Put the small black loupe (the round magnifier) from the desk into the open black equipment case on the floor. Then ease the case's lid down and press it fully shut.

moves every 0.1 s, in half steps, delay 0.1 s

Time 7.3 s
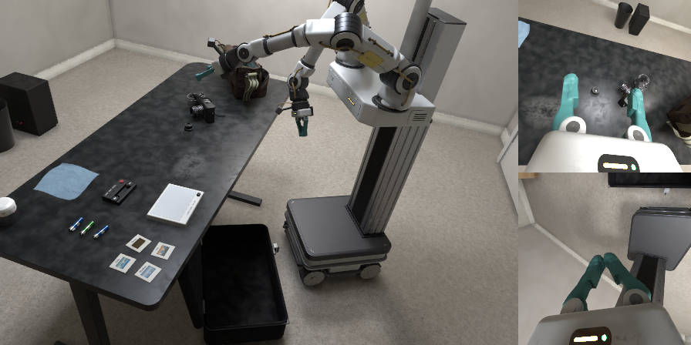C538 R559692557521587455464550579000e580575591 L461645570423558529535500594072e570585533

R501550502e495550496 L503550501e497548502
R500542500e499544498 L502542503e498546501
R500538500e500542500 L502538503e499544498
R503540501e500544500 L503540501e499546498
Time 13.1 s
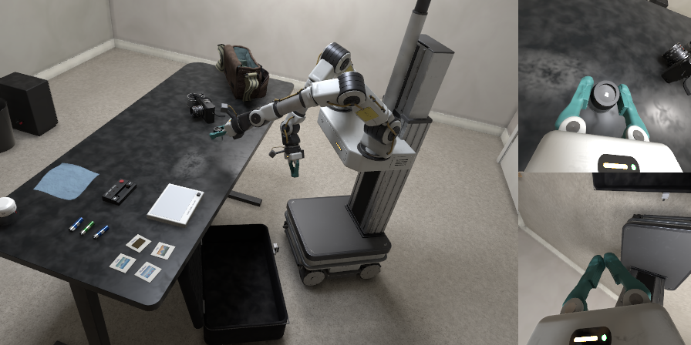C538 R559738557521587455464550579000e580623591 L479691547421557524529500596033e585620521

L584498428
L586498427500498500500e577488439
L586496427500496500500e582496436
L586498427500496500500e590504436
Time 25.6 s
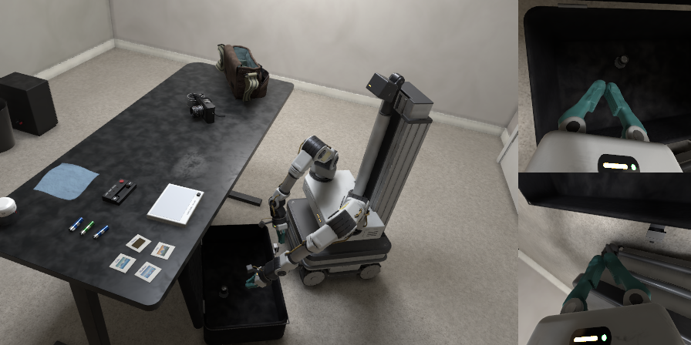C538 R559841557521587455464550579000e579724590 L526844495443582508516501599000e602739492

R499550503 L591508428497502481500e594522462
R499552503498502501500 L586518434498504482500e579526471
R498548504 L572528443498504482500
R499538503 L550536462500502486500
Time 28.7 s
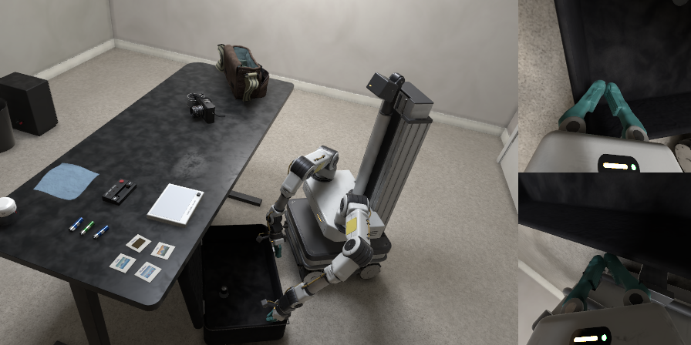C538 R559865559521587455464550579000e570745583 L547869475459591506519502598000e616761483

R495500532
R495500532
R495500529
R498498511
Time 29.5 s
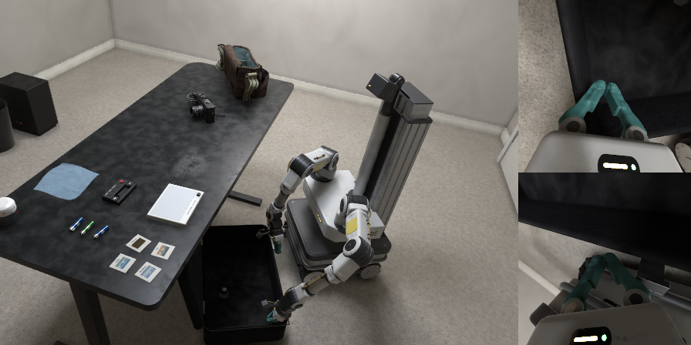C538 R559861563521587455464550579000e570741585 L547866474459591506518501598000e618759482

R507460543 L488400515499504503521e512424511
R503468570 L469398523493510507500
R501474588 L449404531487518513500
R499476599e484484523 L436410537484522515500
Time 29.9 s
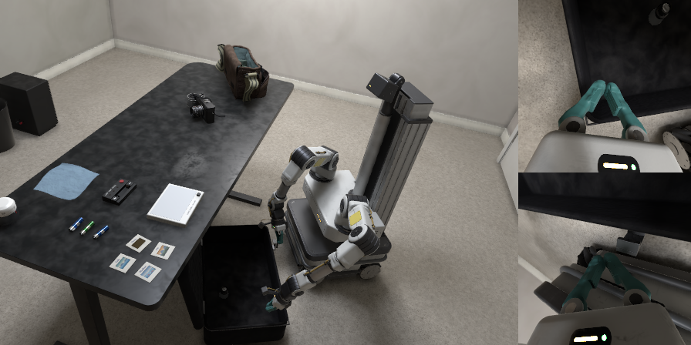C538 R560854576520587454464550579000e569734590 L541846478455589505525507597004e618743486

R499476604e480488525 L427412541481526518500
R500476605 L425416542479526519500
R499476604 L425418542479526519500
R500476598 L425418542480526520500
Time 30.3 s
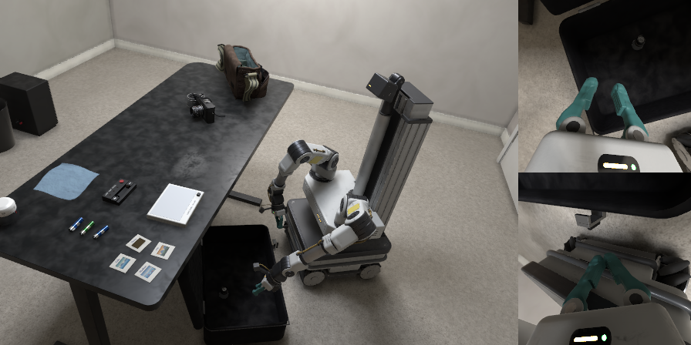C538 R560849598520586454464550579000e564731596 L526829486444583502540525588021e611732492

R499478589 L425418542480526520500
R500484569 L427418541479526519500
R499490546 L426418540479526519500
R501496523 L426416540479526519500
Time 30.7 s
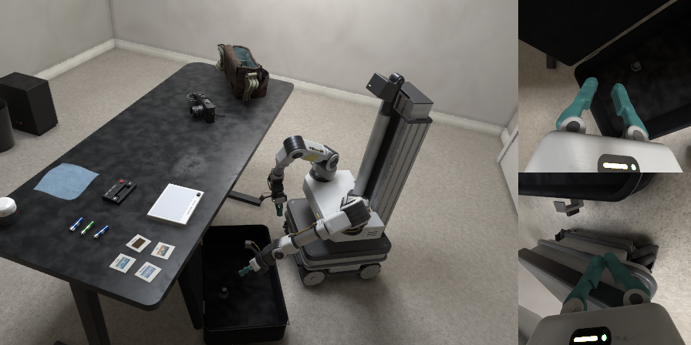C538 R560845612521586454464550579000e560730602 L510812495434575501551544574021e607726498

L427418541479526519500
L427418541479526519500e479492516
L427418541480526520500
L427416541480526520500
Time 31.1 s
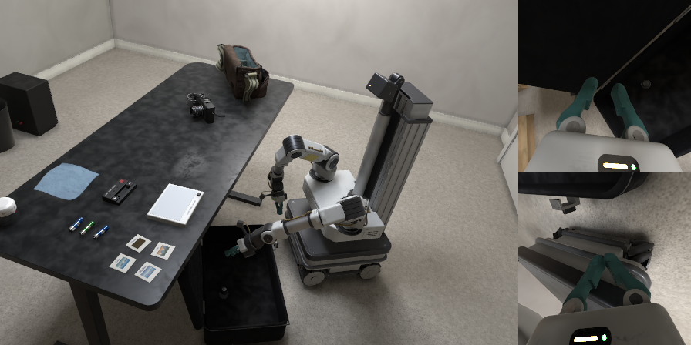C538 R560845613521587454464550579000e560730603 L494795503425566504557561556021e603724501

L428418540480526520500
L428418543480526520500
L428418543479526519500
L427418541477526520500
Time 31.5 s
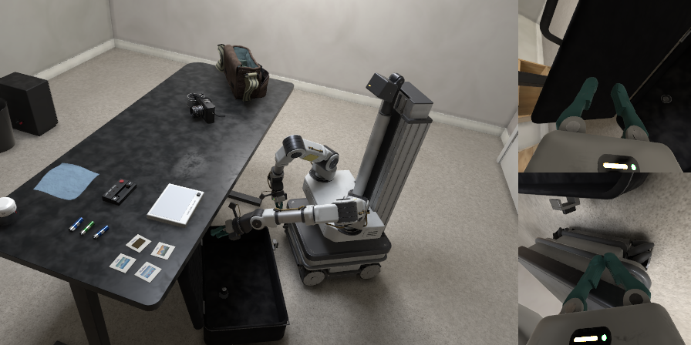C538 R560845613521587454464550579000e560730603 L479778512418557510556575535021e597730500

L423424539478526522500
L416442536480524520500
L416464529483522518500
L431482522486518514500
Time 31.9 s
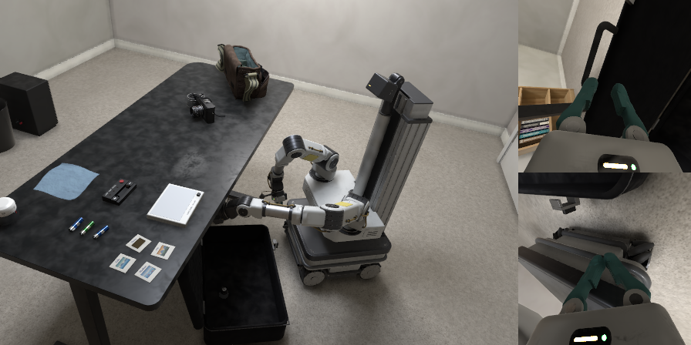C538 R560845613521587455464550579000e560730603 L462766520414547518550586514021e585741502

L451494513489512509500
L476498507
hold
L500498500499500503500
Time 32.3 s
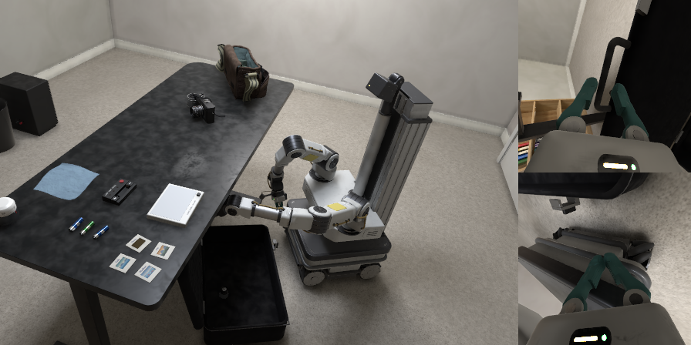C538 R560845613521587454464550579000e560730603 L455766521413545520547588507021e579747505

hold
hold
L489504502
L479510504
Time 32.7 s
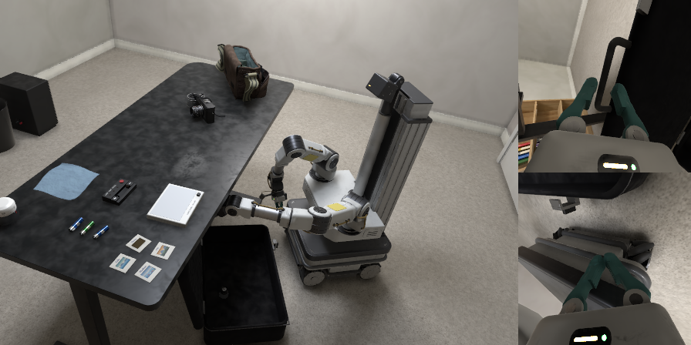C538 R560845613521587454464550579000e560730603 L454766521413544520546588507021e578748506

L473512506
L473510506
L473510506
L473512506501498502500
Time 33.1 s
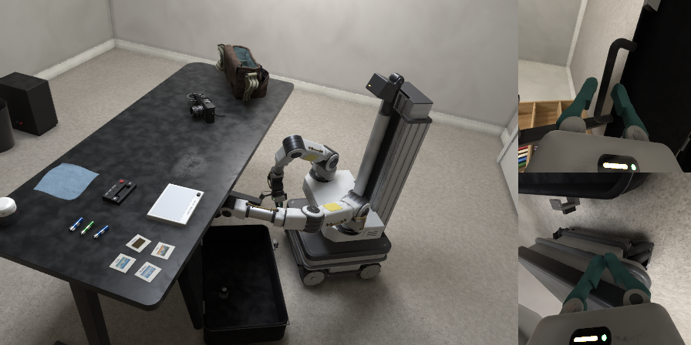C538 R560845613521587454464550579000e560730603 L449769522413544521547588507021e572752512

L473510503
L476508504
L486504504500500500500
L497502502
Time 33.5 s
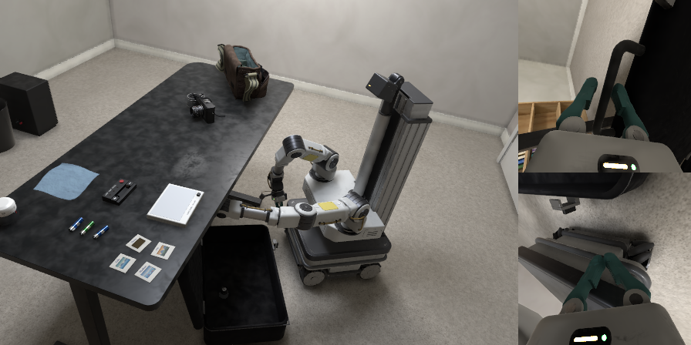C538 R560845613521587454464550579000e560730603 L444771523413544521546588508021e567756519

hold
L502498499500500500488
hold
hold
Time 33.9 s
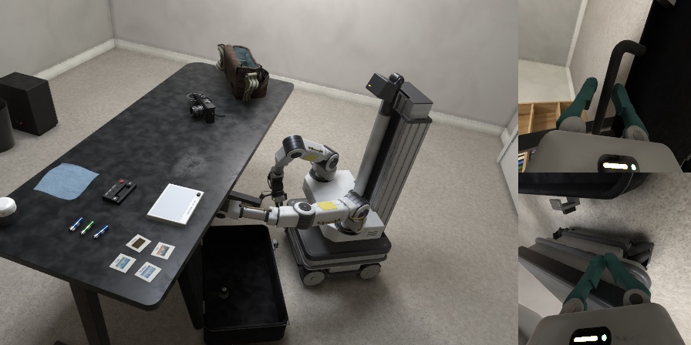C538 R560845613521587454464550579000e560730603 L444771523413544521546588508018e567756519

hold
L504496502
L517492503
L534488504
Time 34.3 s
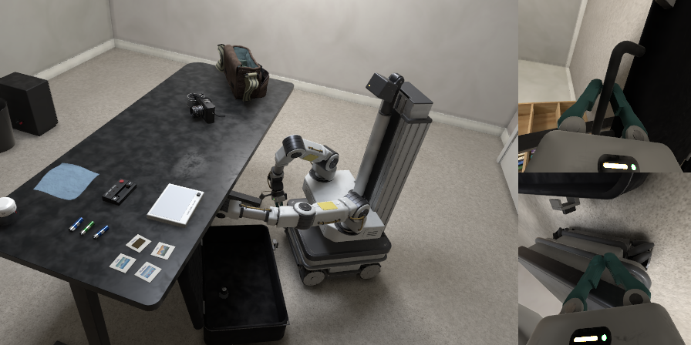C538 R560845613521587454464550579000e560730603 L445771523413544521546588508009e568755517

L555484507
L576482510e572438431
L595484514501502502500e585426437
L610488518503504501500e594420450
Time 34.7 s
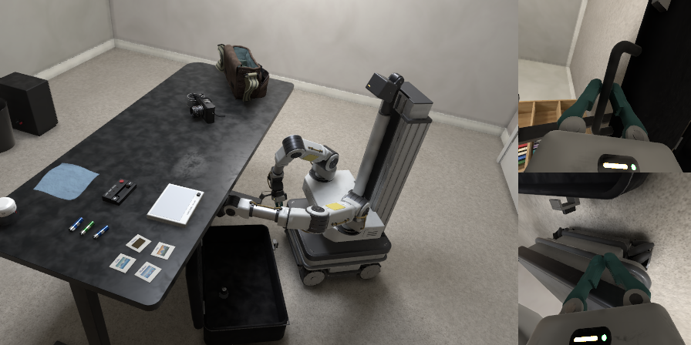C538 R560845613521587454464550579000e560730603 L459768525412543521546589508009e582743503

L616498519504506499500e595424466
L617504521503508498500e591434478
L615514522504508495500e587450483
L612520524506510494500e583468484
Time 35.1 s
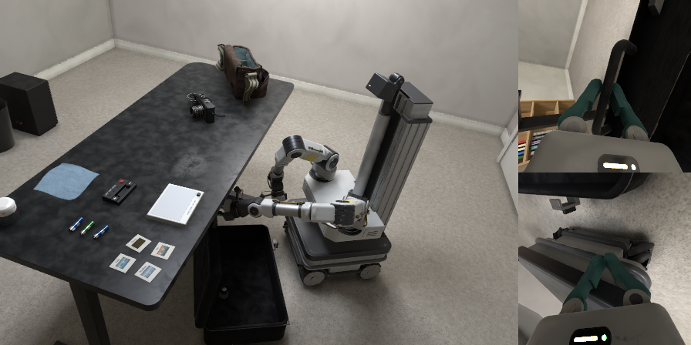C538 R560845613521587454464550579000e560730603 L483770529414544525547588508009e602728499

L612528524506510491500
L608534522506510491500
L605540521507510493500
L604546523507512493500
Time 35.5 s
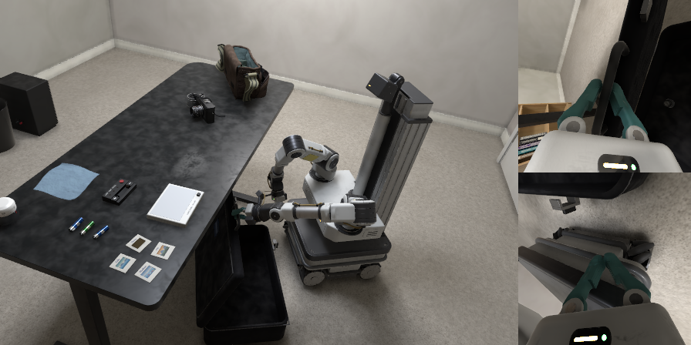C538 R560845613521587454464550579000e560730603 L506777533418547533552585509009e618724496

L598554521507512493500
L594558519507510493500
L594566519508510487500e566566466
L590572520509510482500e563584465
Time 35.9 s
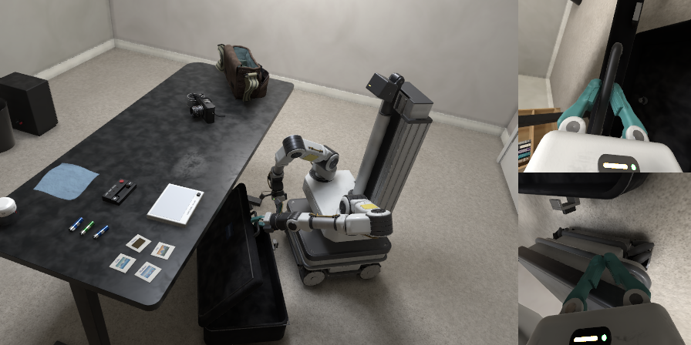C538 R560845613521587454464550579000e560730603 L526790537423550541558581510009e633734489

L584576519511510473500e555588471
L581582518512510468500e547578481
L576584517513508465500e531562489
L573588516513506462500e519550492
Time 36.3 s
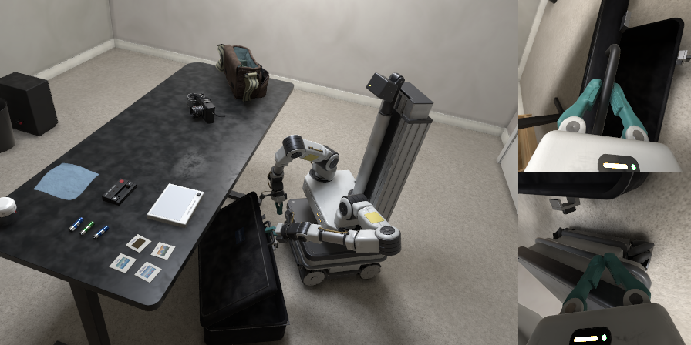C538 R560845613521587455464550579000e560731603 L542807540437560550574566513009e642749485

L567594514512506463500e504538492
L561596512512506463500
L554600510510504465500
L547602510508502468500
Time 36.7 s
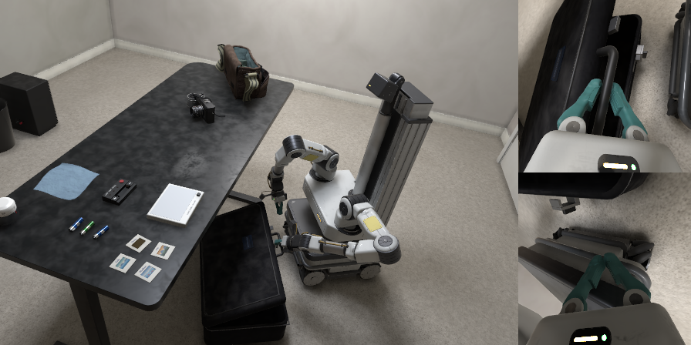C538 R560845613521587455464550579000e560730603 L555828543456569557588544515009e641757483

L538596506505502478500
L529586505503502486500
L521570503502500492500
L514552500499500496500
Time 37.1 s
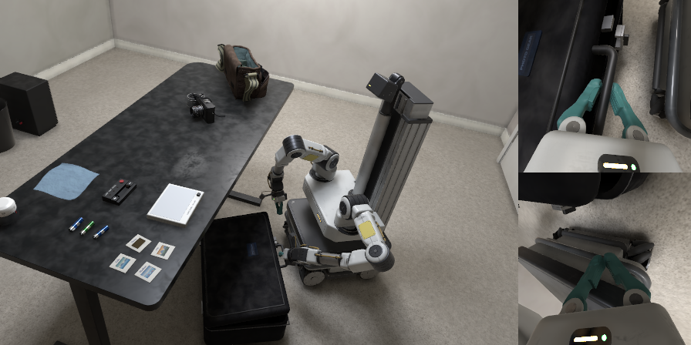C538 R560845613521587455464550579000e560730603 L561847544464572560593533516010e637767482

L510536501
L507526500
L504516499
L504512499
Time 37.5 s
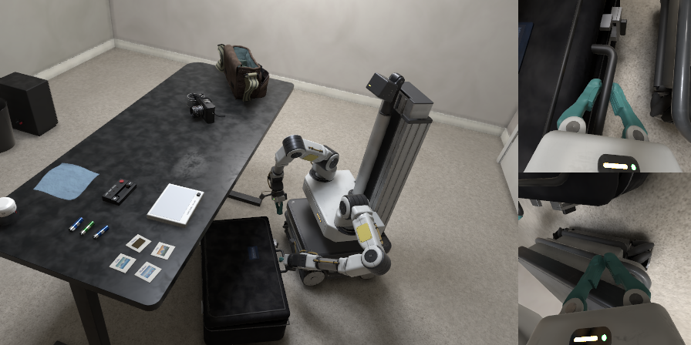C538 R560845613521587455464550579000e560730603 L562854544465572560593533516010e636771482

L502508499
L502508499
L502508499
L502508499
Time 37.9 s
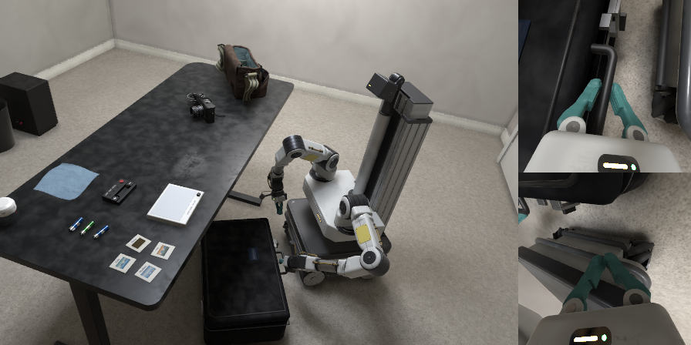C538 R560845613521587455464550579000e560730603 L563857544465572560593532515010e635773482

L502508499
L502508499
L502508499
L502506499500500500520
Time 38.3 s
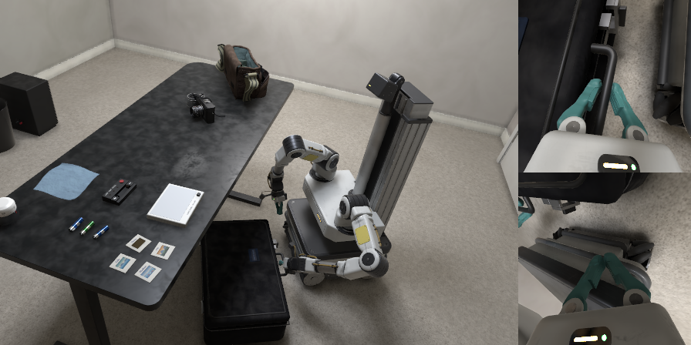C538 R560845613521587455464550579000e560730603 L563860544465572560593533515010e635775483

L502502499
hold
hold
hold
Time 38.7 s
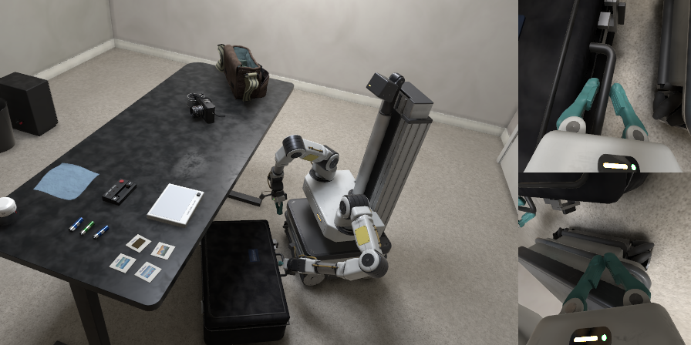C538 R560845613521587455464550579000e560731603 L563861544466572560594532515029e635776483

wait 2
L499496498
R500500500500502500500 L502496496
R497502492503506501500 L510482486
R495506482503512501500 L517468475
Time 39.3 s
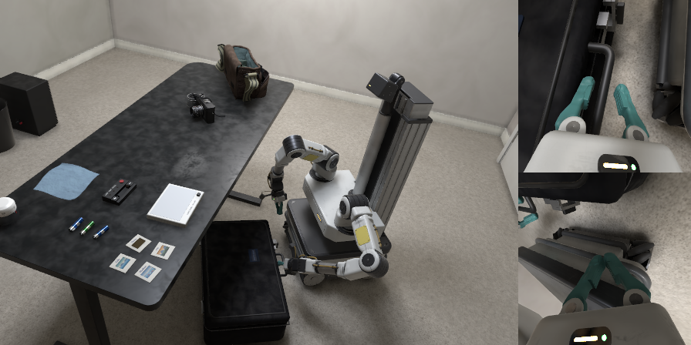C538 R560845613520587455465550579000e560730602 L564861544465572560593532515030e637775483

R492512467506518501500 L522452464
R490516456508526502500 L521442455
R489520447511530502500 L507432452
R491522446511532502500 L482430452500500500470
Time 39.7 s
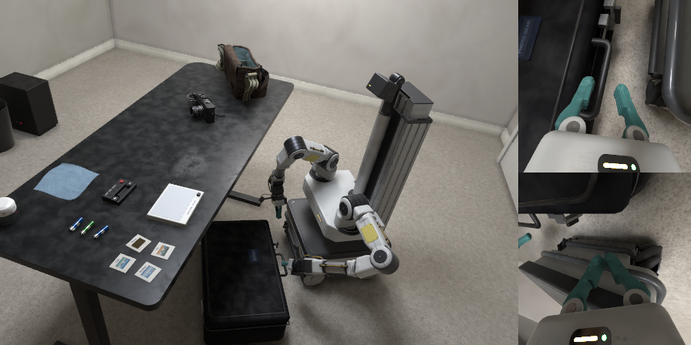C538 R558848607515589456475546585000e562730600 L568852537465572559593533515030e647770484

R492522445509532503500 L451452444e487488494
R494522447509532503500 L429482437
R494524451511530502500 L421504435
R496520457509528503500 L427512440
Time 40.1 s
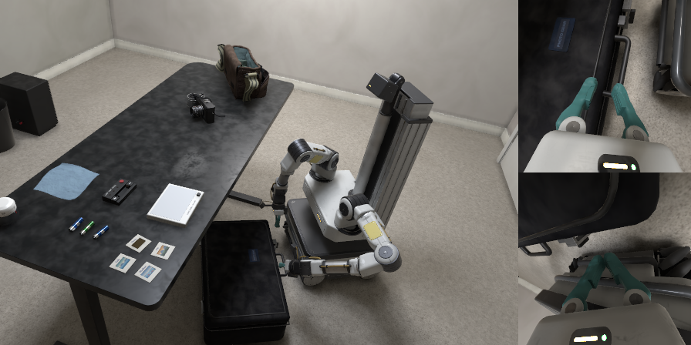C538 R556854594503592462497538592000e567731593 L557843523466572560594532515000e643770483

R500514467507522503500 L442512452
R500510478504514502500 L460508469
L479504483
R499500496
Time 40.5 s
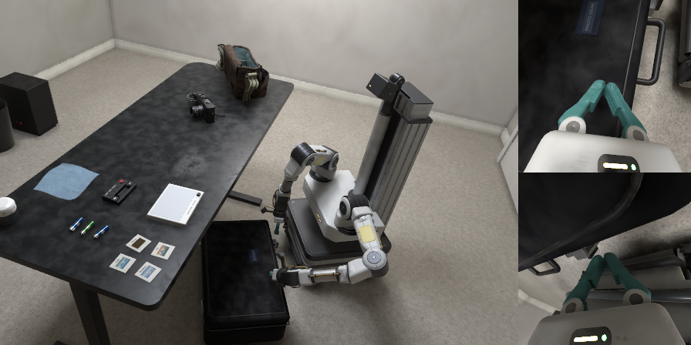C538 R556857588496594466510534594000e570732590 L547846515465572560593532515000e635775483

hold
R500498500
hold
hold
hold
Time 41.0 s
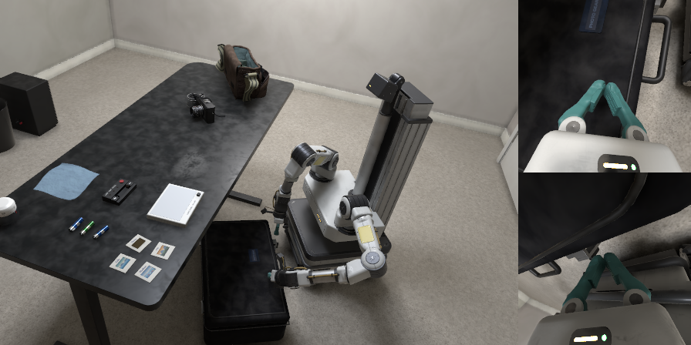C538 R556857588496594466510534593000e570732590 L547846514465572560593532515000e636775483

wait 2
R498510497 L500510500
R494520492 L502522499
R493526490 L502524499
R492526488 L500518500
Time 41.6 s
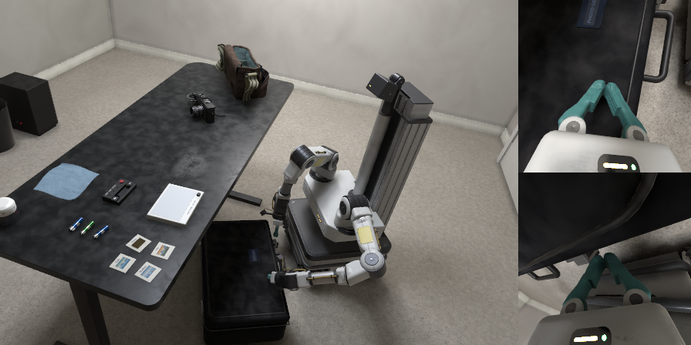C538 R555861586496594466510534593000e569736589 L547850514465572560593532516000e635777483

R493524490 L500514500
R495520489 L500514500
R499512484
R501504480
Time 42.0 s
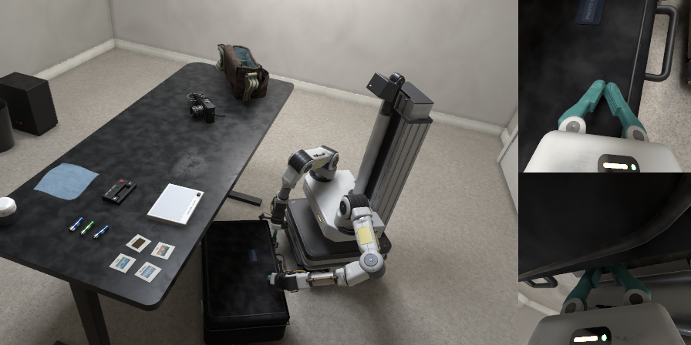C538 R554865584496594466510534594000e568740587 L547850514465572560593533516000e635778483

R503500476
R505500471499500498500
R505500468
R505500468
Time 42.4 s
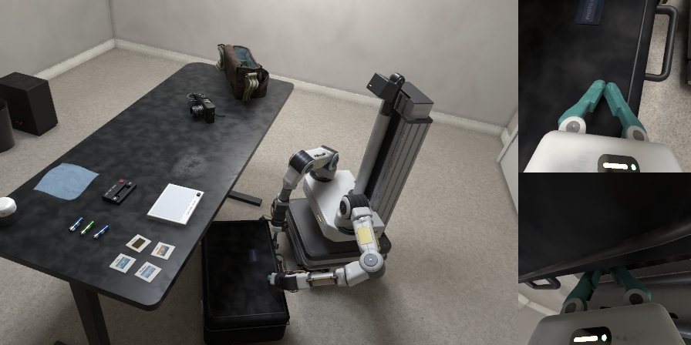C538 R555865580497594466510534594000e569740586 L547850514465572560593533516000e635778483

R505500468
R505498468
R503498469
R504498473
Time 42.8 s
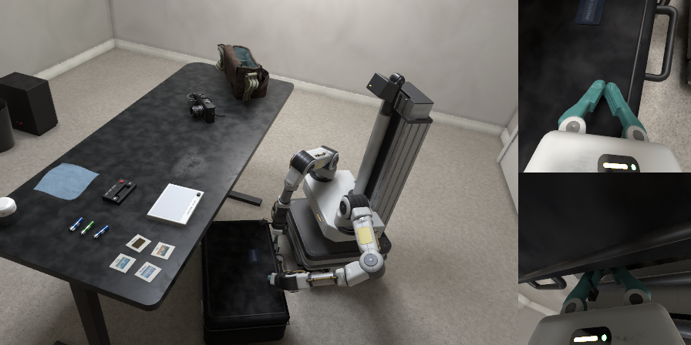C538 R555865575497594467510533594000e570739586 L547850514465572560593533516000e635778483

R502496492
R502490506 L501510504
R502476518 L501492502
R505462523 L503468498500500500540
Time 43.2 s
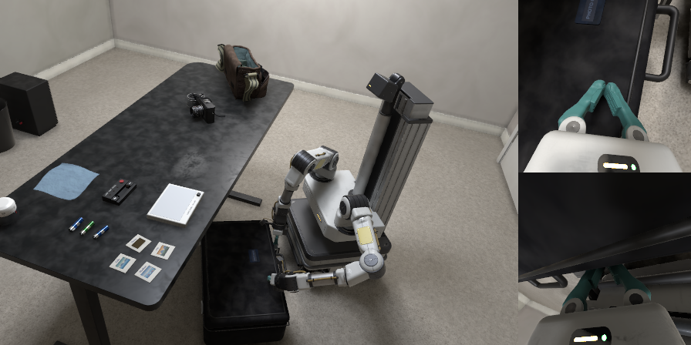C538 R556863576497594466510534594000e571738586 L547850513465572560593532516000e635777483

R507454522 L508428490498500501540
R507448517500500500540 L512402482498500501540e525442498
R502438511500500500540 L516398477500500500540e532440501
R495428503500500500540e520432544 L517404475500500500540
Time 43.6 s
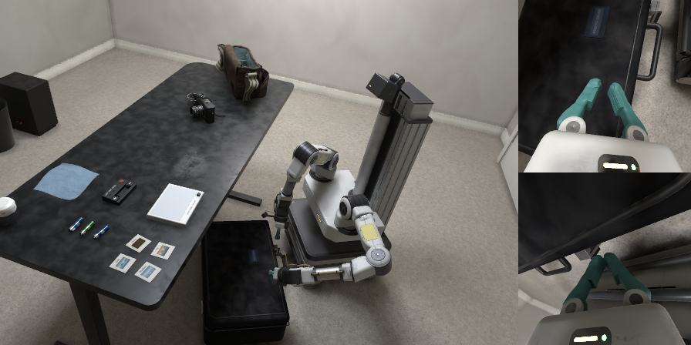C538 R557854579497594466510534593000e572730590 L548836511464573559593533516024e639770483

R482424498500500500540 L513424477500500500535
R470428491500500500540 L509448485
R468444492500500500540 L504472492
R475462495500500500530
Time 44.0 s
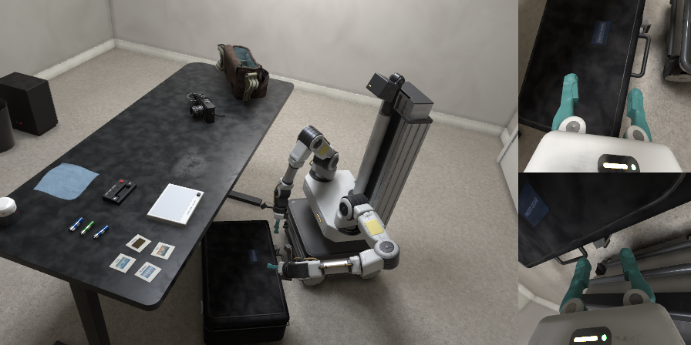C538 R552838579496594466510534593057e576714604 L551822507465573559593533516072e644761484

R486482497
hold
R500498500
hold
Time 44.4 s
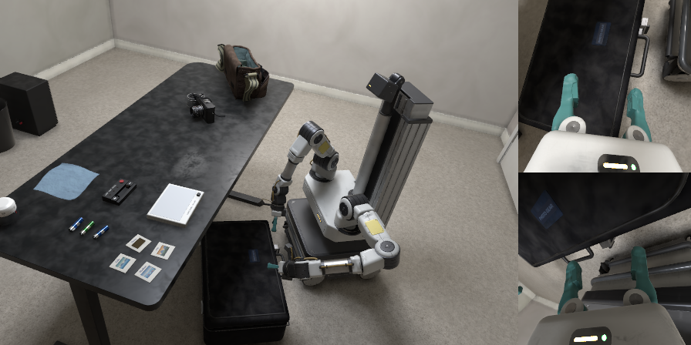C538 R550836578497594466510534593072e576713605 L551822506465573559593533516072e644761484

hold
R501500502
hold
hold
hold
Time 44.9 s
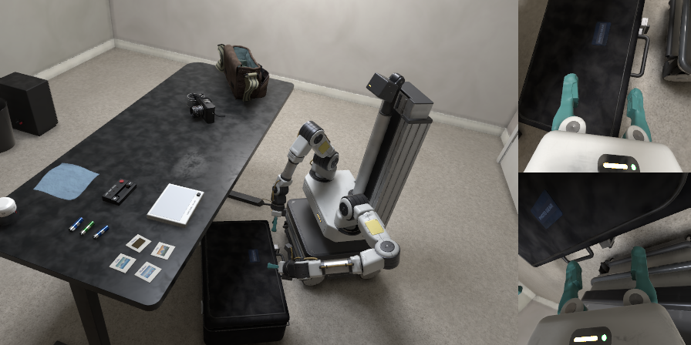C538 R550836578497594466510534593072e576713605 L551822506465573559593533516072e644761484

hold
hold
hold
hold
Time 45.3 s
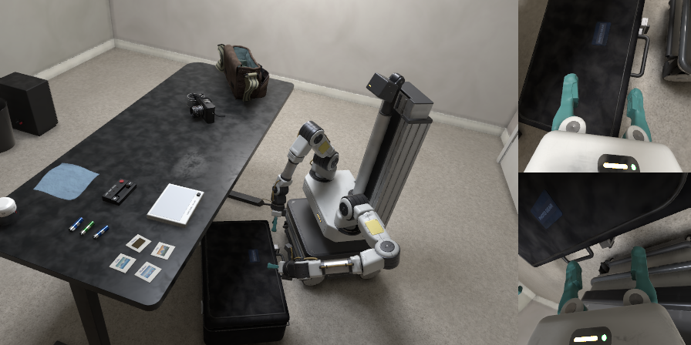C538 R550836578497594466510534593072e576713605 L551822506465573559593533516072e644761484

hold
hold
hold
hold
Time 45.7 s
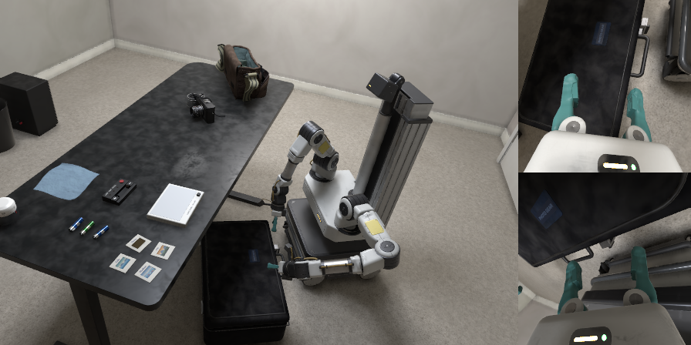C538 R550836578497594466510534593072e576713605 L551822506465573559593533516072e644761484

done
